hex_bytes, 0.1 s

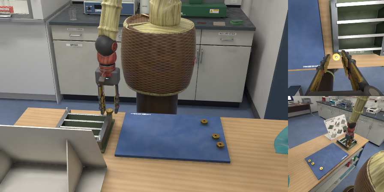R -142 674 1134, 0 100 0, -99 0 11, 42. Base. Camera 749, 0 48 88, 100 0 0

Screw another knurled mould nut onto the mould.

7FE7FE7EB8027FE548A69800800800
